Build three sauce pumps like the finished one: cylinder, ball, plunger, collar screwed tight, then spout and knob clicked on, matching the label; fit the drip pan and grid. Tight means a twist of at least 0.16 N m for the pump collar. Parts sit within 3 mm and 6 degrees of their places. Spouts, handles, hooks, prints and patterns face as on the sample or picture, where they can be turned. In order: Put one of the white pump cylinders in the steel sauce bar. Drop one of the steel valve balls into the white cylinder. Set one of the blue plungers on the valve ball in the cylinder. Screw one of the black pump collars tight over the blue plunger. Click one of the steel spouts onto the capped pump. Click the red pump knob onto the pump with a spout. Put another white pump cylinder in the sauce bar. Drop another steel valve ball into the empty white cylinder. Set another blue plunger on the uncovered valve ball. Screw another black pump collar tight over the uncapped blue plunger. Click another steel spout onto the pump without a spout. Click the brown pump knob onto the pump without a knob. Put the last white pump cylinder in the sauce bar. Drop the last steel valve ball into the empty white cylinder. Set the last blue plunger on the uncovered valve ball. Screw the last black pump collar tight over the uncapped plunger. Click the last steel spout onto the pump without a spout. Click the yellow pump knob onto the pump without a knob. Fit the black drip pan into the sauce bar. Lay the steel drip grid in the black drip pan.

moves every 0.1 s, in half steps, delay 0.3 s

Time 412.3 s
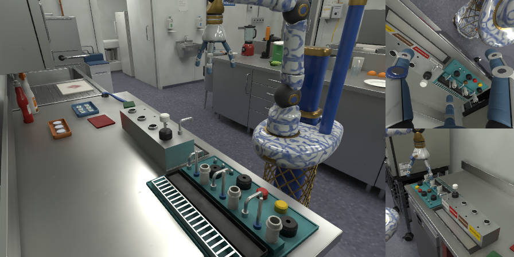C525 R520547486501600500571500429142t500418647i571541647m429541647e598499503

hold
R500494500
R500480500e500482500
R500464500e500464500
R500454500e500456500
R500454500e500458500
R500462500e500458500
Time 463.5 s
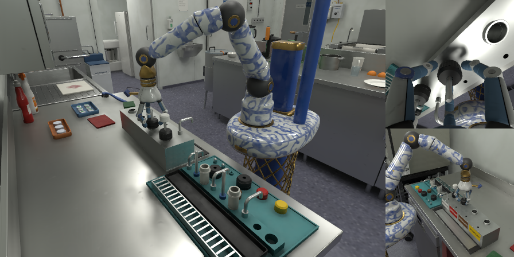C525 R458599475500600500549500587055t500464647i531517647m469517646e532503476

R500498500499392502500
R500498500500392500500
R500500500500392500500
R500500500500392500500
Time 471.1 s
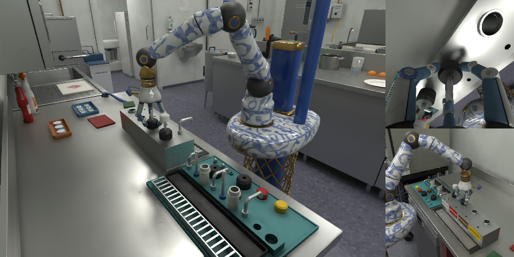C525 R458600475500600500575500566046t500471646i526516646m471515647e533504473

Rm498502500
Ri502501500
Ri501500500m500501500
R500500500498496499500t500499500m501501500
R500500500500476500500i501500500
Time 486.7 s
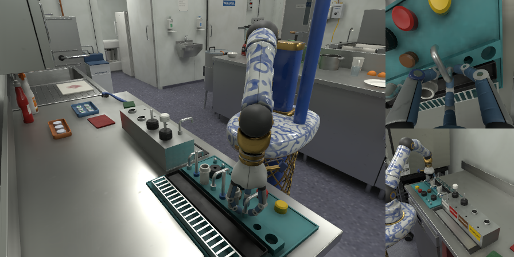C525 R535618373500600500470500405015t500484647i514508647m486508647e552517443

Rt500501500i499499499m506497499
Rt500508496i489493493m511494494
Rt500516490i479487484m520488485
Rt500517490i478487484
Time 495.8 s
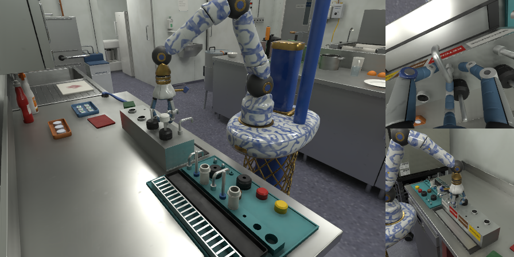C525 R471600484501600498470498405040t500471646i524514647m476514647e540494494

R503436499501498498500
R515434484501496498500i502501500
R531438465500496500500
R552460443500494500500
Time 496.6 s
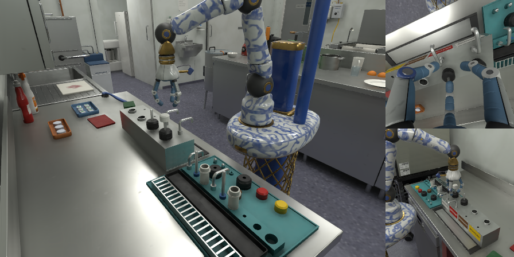C525 R480579475501600498474498404047t500468646i528516647m472516647e555488498

R569532424501490498500
R569534424500490500500
R570534427498488499500
R570534427498488499500
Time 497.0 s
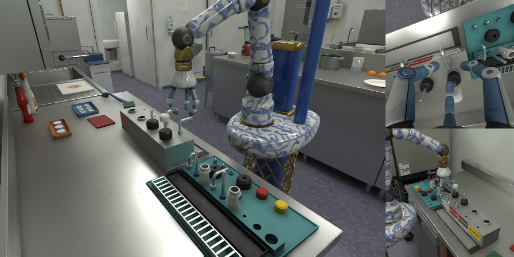C525 R496584458501600499480499402048t500468646i528516647m472516647e560488497

R568534426500488500500
R569534424500488500500
R569534424498490499500
R569534424498490499500
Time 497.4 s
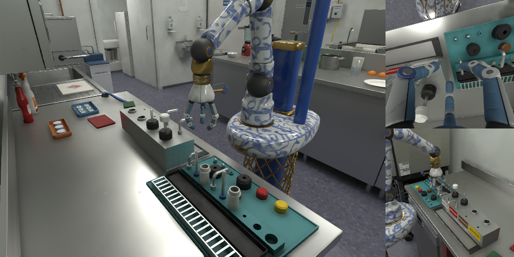C525 R511592442501600499488499401048t500468646i528516647m472516647e560488493

R569534424500490500500
R569534424500490500500
R568534426498490499500
R568534426498490499500
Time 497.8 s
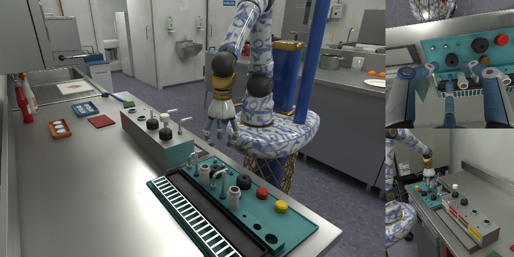C525 R527600425500600500497500400048t500468646i528516647m472516647e558490483

R569534424498490499500e507524438
R565536427498492499500
R561540434498494499500
R538542457
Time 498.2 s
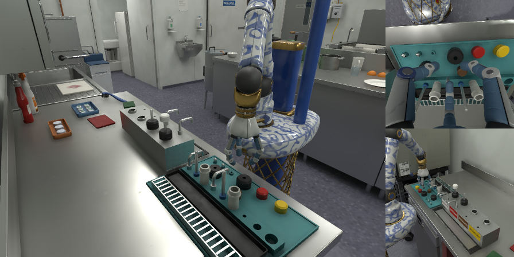C525 R542607409500600501504501400048t500468646i528516647m472516647e558495470

R519538479
R504522495
R500506500
hold
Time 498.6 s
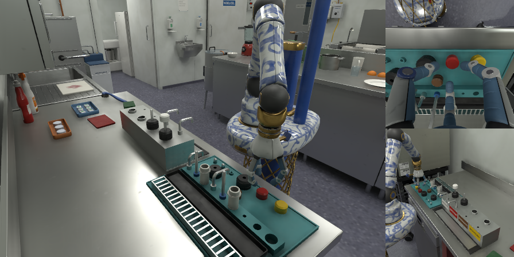C525 R553616398500600501508501400048t500468646i528516647m472516647e559501460

hold
hold
R498520499
R498538499t500502500i498498500m503499500
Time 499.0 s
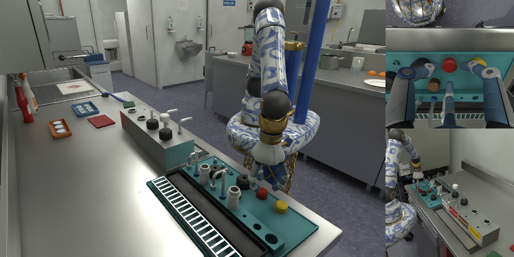C525 R553618397500600500508500400048t500468646i528516647m472516647e559501459

R498538499i496498499m504498499
R500528500t500507498i490494496m511494496
R499516502t500501500i499499500m502499500
Rt500506499i493496498m508496498
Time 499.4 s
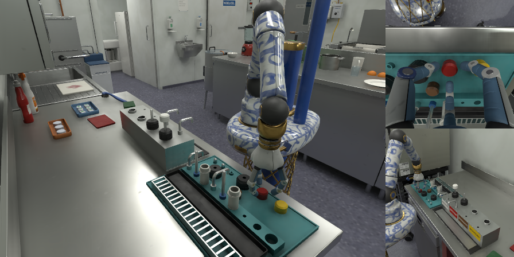C525 R553624397500600500508500400044t500470646i527515647m474515647e558504456

Rt500498501i504502502m495503502
Rt500500501i500500501m500500501
Rt500501500i499499500m501499500
Rt500508497i489494496m511493496
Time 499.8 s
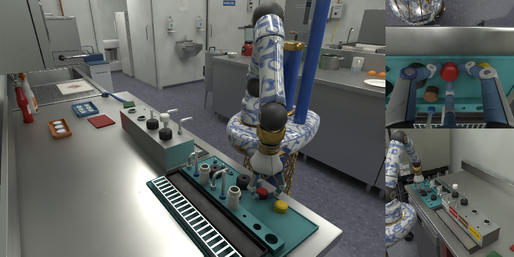C525 R553626397500600500508500400034t500474646i522512645m480512645e558505455

Rt500515494i482490491m519489491
Rt500500501i500500501m500500501
Rt500506499i493496498m507497498
Rt500512496i486492494m514492494
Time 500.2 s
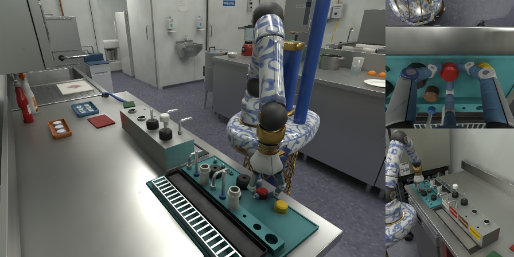C525 R553626397500600500508500400031t500475645i520512645m481511645e558505455

Rt500515493i481489490m518490490
Ri482489490
hold
Rm516490491
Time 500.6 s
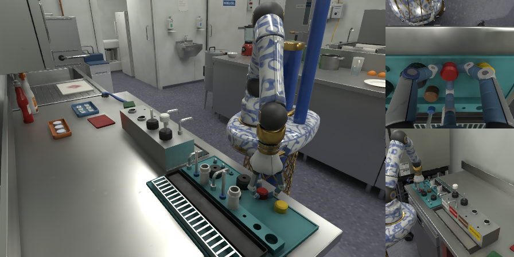C525 R553626397500600500508500400030t500476646i520512646m481511646e558505455

Ri483489491
hold
R500496500
R497476501
R493454508
R476438523
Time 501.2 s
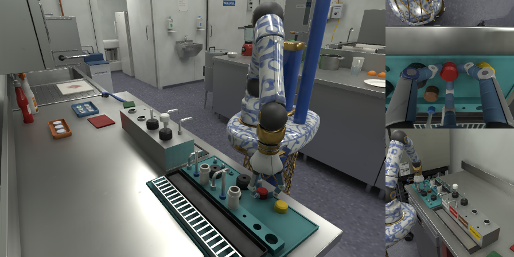C525 R553626397500600500508500400030t500475645i520512645m482511645e558504455

R457430539i484488491
R439434551
R432444557502500501500
R429454560
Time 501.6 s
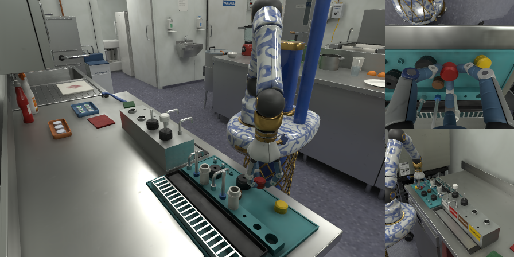C525 R548614402500600499508499400030t500475645i520512645m482511645e558498465

R426458563
R426460563
R426460563
R426460563
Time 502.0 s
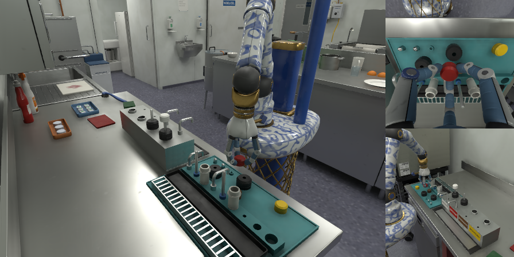C525 R532602414500600499508499400030t500475646i520511645m482511645e557492478

R428458562
R426458563
R426460563
R426460561
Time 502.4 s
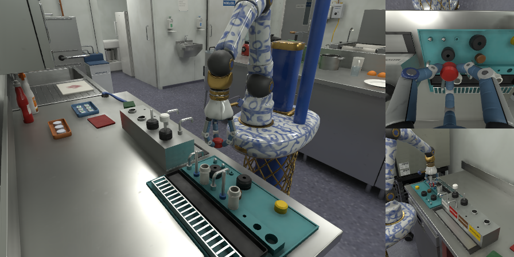C525 R516594428500600499508499400030t500475646i520511645m482511645e557490487

R426458561
R426458561
R426460561
R426460563
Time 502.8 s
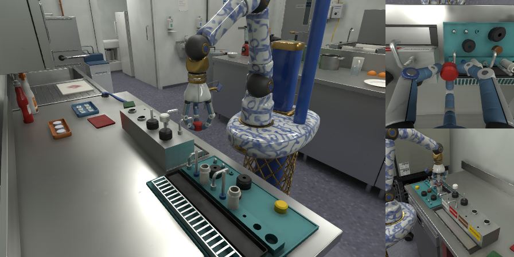C525 R499584441500600499508499400030t500475646i520511645m482511645e556489491

R426460563
R425460565i484487491m515490491
R426464563
R423472564
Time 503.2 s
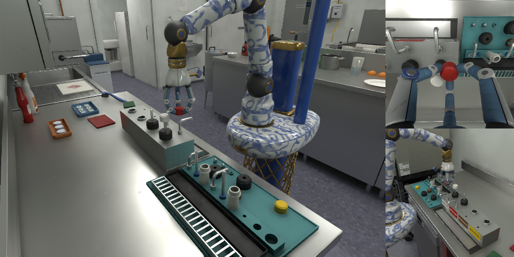C525 R483576455500600499508499400030t500475646i520511645m482511645e552490493

R423486564
R430510556
R446532545
R470542527
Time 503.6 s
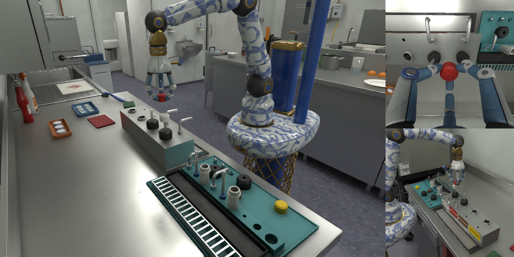C525 R466570469501600500508500400030t500475646i521510645m482510645e543492493

R490540509
R500524500
R501508498t500515494m514490493
R500500500
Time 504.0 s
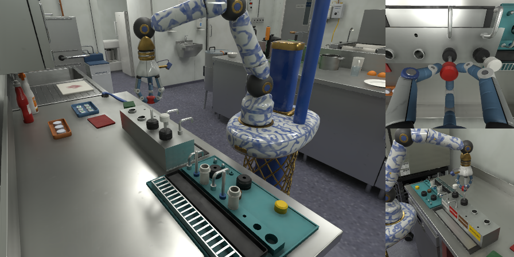C525 R459578475501600500508500400030t500475646i521510645m482510645e536495493

R500500500
hold
hold
hold
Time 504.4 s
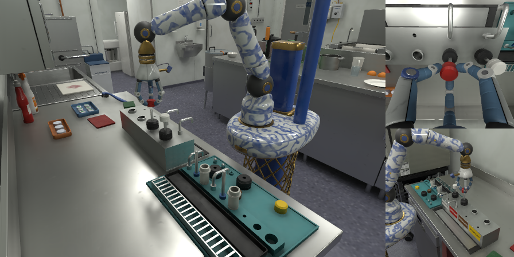C525 R459579475500600500508500400030t500475646i520510645m482510645e536495493

R499512497
R498524495
R500526496
R501520498
R500512500
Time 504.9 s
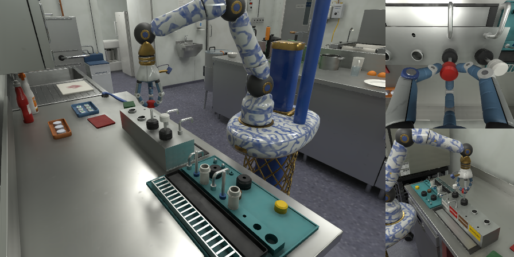C525 R458581475500600500508500400030t500475646i520510645m482510645e535496493

hold
hold
hold
R500508500t500526486i471481479m527483481
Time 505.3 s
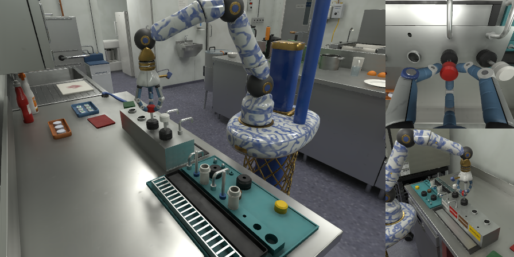C525 R458584474500600500508500400030t500475646i520510645m482510645e534496492

R500518500t500539474i458475460m540476462
R500526500t500542470i456474454m542474456
R500532500i457473455
Rt500540472i456475456m542475456
R501528498i456475457
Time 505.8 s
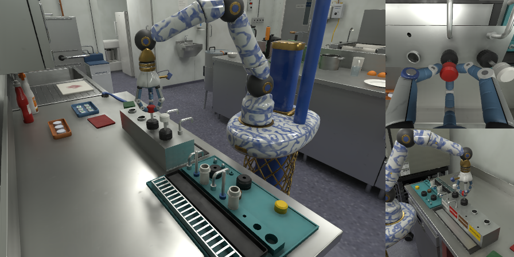C525 R458586474499600500508500400027t500476645i519511644m483510644e534496492

hold
hold
R499530497
R499532497
